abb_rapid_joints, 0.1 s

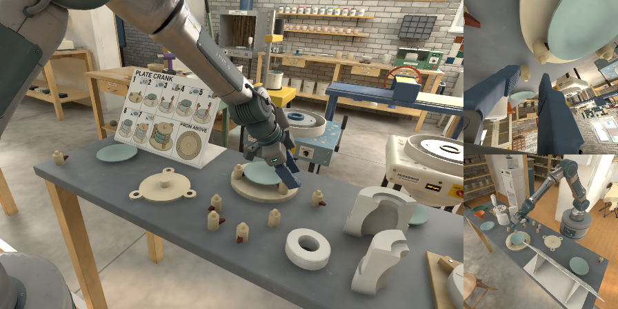R joints 30 32 100 -36 13 79, 621 -389 957, 45 -42 -79, 88 31 35, 38. Torso joints 118. Base. Camera -14 -467 1316, 82 34 -46, 41 -91 6
MoveAbsJ [30.3,32.0,99.6,-35.8,13.2,78.6], vmax, fine, tool0;
g_MoveTo 38.3;
Set_torso [118.4];
Set_base [0.0,0.0,0.0];

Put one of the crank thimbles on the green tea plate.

MoveAbsJ [29.3,37.2,89.1,-31.3,26.9,69.6], vmax, fine, tool0;
